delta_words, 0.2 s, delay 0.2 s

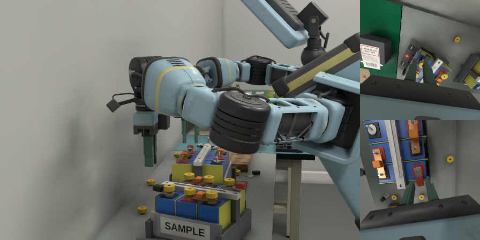R 28 368 1604, -2 97 -25, -100 0 8, 27. L -74 308 1136, 0 100 0, 19 0 98, 16. Base. Camera 511, 0 18 98, 100 2 0

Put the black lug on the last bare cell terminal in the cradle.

R right 24 up 28 away 5 tipaway 2 ccw 14 open 11 L right 0 B500500500
